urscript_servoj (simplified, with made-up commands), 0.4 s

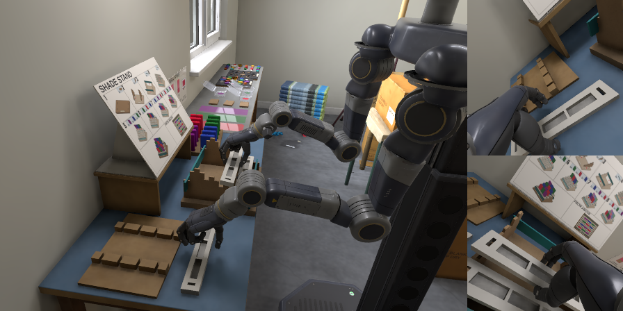R joints 47 8 -64 110 -7 -70 22, 487 -137 115, 15 3 -99, 99 -4 15, 39, tips 15 20 124, 23 74 126, 6 74 125, -10 44 56, -19 36 59. L joints -34 13 41 91 -3 -62 -9, 527 194 43, 4 0 -100, -100 1 -4, 70, tips 15 -4 124, 24 -89 125, 6 -89 125, -10 -40 66, -21 -39 60. Torso joints 623. Base. Camera 391 799 644, 9 -88 -47, -99 -13 5
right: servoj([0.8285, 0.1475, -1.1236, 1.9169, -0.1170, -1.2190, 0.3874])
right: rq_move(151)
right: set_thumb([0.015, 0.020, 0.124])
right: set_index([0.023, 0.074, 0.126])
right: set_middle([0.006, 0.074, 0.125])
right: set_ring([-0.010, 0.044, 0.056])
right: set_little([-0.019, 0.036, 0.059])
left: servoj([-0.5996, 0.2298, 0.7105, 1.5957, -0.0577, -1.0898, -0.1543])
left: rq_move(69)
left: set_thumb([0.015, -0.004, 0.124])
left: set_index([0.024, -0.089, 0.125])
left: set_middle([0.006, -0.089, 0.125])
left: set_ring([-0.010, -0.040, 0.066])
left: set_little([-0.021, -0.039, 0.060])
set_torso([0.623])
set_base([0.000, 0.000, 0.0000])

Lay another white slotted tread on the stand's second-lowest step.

right: servoj([0.8093, 0.1517, -1.1272, 1.9110, -0.1306, -1.2212, 0.4111])
right: rq_move(192)
right: set_thumb([0.016, 0.035, 0.121])
right: set_index([0.023, 0.065, 0.124])
right: set_middle([0.006, 0.068, 0.123])
right: set_ring([-0.010, 0.043, 0.056])
right: set_little([-0.018, 0.036, 0.059])
left: set_index([0.024, -0.090, 0.125])
left: set_ring([-0.010, -0.041, 0.066])
left: set_little([-0.021, -0.039, 0.059])
set_base([0.000, 0.000, -0.0002])
